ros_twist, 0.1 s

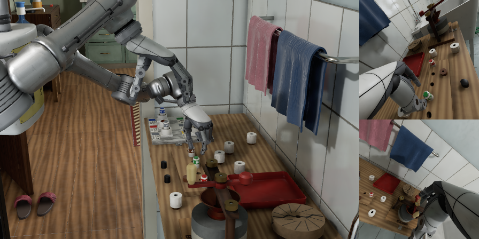R 537 -291 1168, 0 0 -100, 100 0 0, 104, tips 9 -10 133, 25 112 135, 7 113 135, -11 113 131. L 624 84 867, -1 1 -100, -73 68 1, 22, tips 14 -24 134, 16 -77 135, 7 -47 80, -11 -44 71. Base. Camera 625 -1321 1492, -4 94 -35, 100 4 0

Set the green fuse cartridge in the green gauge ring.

right_twist: {linear: {x: 0.000, y: 0.000, z: 0.000}, angular: {x: 0.00, y: 0.00, z: 0.00}}
right_gripper: {position: 0.104}
right_thumb: {thumb_x: 0.000, thumb_y: 0.000, thumb_z: 0.000}
right_index: {index_x: 0.000, index_y: 0.000, index_z: 0.000}
right_middle: {middle_x: 0.000, middle_y: 0.000, middle_z: 0.000}
right_ring: {ring_x: 0.000, ring_y: 0.000, ring_z: 0.000}
left_twist: {linear: {x: -0.007, y: -0.006, z: -0.037}, angular: {x: -0.05, y: -0.06, z: -0.08}}
left_gripper: {position: 0.022}
left_thumb: {thumb_x: 0.000, thumb_y: 0.000, thumb_z: 0.000}
left_index: {index_x: 0.000, index_y: 0.000, index_z: 0.000}
left_middle: {middle_x: 0.000, middle_y: 0.000, middle_z: 0.000}
left_ring: {ring_x: 0.000, ring_y: 0.000, ring_z: 0.000}
cmd_vel: {linear: {x: 0.000, y: 0.000}, angular: {z: 0.00}}
